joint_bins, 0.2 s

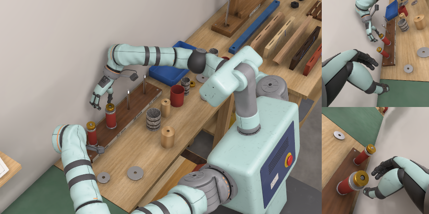R joints 96 30 -54 60 116 -82 -6, 646 22 129, 0 0 -100, 25 97 0, 33, tips 13 16 104, 18 62 105, 3 62 105. L joints 75 103 -38 111 142 -79 6, 489 302 252, 0 1 -100, -64 77 1, 49, tips 12 -9 105, 18 -70 106, 3 -70 105. Torso joints 132. Base. Camera -168 884 1350, 38 -58 -72, -82 -57 3

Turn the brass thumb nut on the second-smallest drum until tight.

128 128 128 127 128 128 128 106 128 128 128 128 129 128 128 128 128 129 127 128 128 127 127 129 156 128 128 128 128 128 128 128 128 128 128 128 128 128
